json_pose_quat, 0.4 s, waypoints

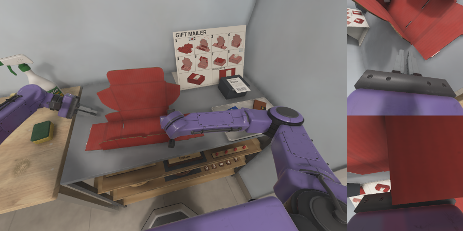R 521 -84 29, 70 -3 -71, 5 100 0, 7. L 608 258 52, -8 -80 -59, -50 54 -67, 11. Base. Head -12 51. Camera 124 -16 548, 61 -13 -78, -21 -98 0
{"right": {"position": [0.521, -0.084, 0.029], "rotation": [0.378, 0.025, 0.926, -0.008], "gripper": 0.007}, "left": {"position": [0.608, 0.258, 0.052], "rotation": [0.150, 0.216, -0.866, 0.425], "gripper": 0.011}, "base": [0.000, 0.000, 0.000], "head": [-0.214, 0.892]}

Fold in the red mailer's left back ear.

{"right": {"position": [0.522, -0.085, 0.027], "rotation": [0.383, 0.025, 0.923, -0.008], "gripper": 0.000}, "left": {"position": [0.626, 0.237, 0.036], "rotation": [-0.014, -0.019, -0.924, 0.382], "gripper": 0.000}, "head": [-0.212, 0.892]}
